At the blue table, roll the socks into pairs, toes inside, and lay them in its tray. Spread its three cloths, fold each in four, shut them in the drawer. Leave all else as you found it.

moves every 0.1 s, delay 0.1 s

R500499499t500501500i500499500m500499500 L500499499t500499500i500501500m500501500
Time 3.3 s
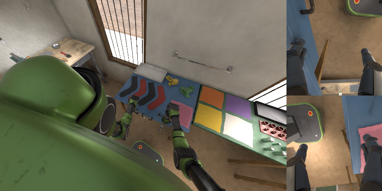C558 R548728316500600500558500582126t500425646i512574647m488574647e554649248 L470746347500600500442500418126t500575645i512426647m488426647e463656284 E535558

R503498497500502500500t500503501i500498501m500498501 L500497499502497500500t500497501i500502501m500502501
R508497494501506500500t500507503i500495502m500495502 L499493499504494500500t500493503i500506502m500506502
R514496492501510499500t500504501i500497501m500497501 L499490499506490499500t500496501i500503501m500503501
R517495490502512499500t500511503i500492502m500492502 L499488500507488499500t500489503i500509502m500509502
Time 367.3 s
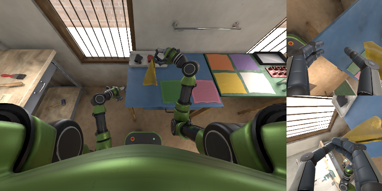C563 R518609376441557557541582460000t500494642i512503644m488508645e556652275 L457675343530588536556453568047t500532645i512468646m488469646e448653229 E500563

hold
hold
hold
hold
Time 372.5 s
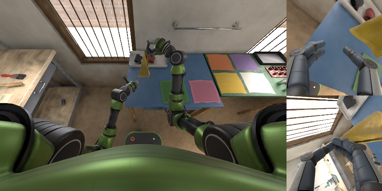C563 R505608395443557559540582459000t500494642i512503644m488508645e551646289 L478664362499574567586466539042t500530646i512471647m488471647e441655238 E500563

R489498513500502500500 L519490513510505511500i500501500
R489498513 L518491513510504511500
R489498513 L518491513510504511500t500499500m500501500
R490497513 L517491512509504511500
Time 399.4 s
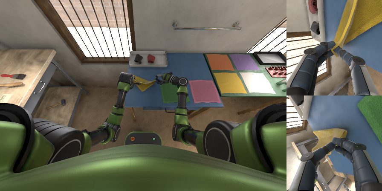C563 R529677380445574539560568458000t500494642i512503644m488508645e557654266 L475677380511560579491580440000t500507647i512494648m488494648e449653268 E500563

R499517478499499499500 L500520476498501500500
R499516478499499498500 L499519476498501500500
R500515478499499498500 L499519477498501500500
R500515478499499498500 L499518477498501500500
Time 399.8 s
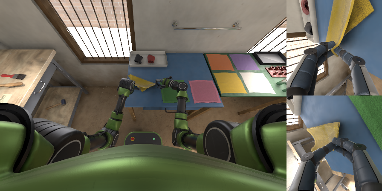C563 R529684373445575537562566458000t500494642i512503644m488508645e556655260 L475684372511562577490578438000t500507647i512494648m488494648e447654260 E500563

R500515479 L500517478498501500500
R499515480499499498500 L500517479498501500500
R499514481498499498500 L500516480
R500513481498498498500 L500516480498501500500
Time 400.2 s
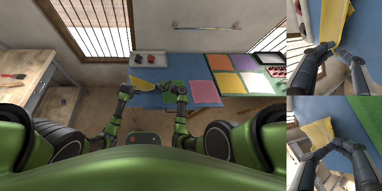C563 R529689366446577536564564458000t500494642i512503644m488508645e555655254 L475690365512564576489577437000t500507647i512494648m488494648e446655253 E500563

R500512482498498498500 L500515481498500501500
R500511482499498498500t500506498 L501514482498500501500
R499510484499498498500 L500513483
R499510484499499498500 L500512484498500500500
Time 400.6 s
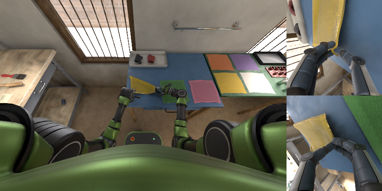C563 R529693360447578533566562458000t500495642i512503644m488508646e555655250 L475695359512566574489575435000t500507647i512494648m488494648e444655248 E500563

R500509486499499498500i500497499 L500510485
R500506490499499499500t500506497 L500507490
Ri500496499
hold
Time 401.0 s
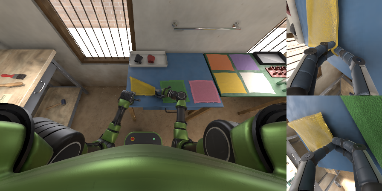C563 R529697355449580531568560458000t500495642i512503644m488509646e554655246 L475699355512567573489574434000t500507647i512494648m488494648e443655244 E500563

L500500499
hold
R500498500t500507497 L500498499t500493497i500506497m500506497
R500493501 L500493500501500500500t500490495i500509496m500509496
R500487503501501501500 L500486502502500500500t500485492i500512494m500512494
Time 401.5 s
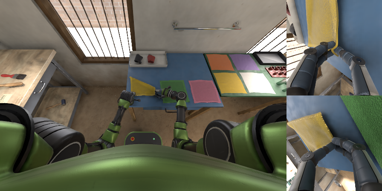C563 R529696355448580531568560458000t500495642i512503644m488509646e554655246 L475699354512567573489574434000t500507647i512494648m488494648e443655244 E500563

R500481505502501502500 L500481504503500499500t500484492i500513494m500513494
R500479506502501503500m500491496 L500478505504500499500
R500477507502501503500 L499477506504500499500
R500477508502501503500 L499475507504500500500
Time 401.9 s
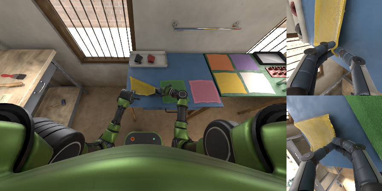C563 R529690357447578533566563458000t500495643i512503644m488509646e554655247 L476692356512564576489577437000t500507646i512494648m488494648e443655244 E500563

R500476509502502503500 L500475508504500500500
R500475510 L500474509505500499500
R500474511502502502500 L500473510505500499500
R500473512502501502500 L499473511505500499500
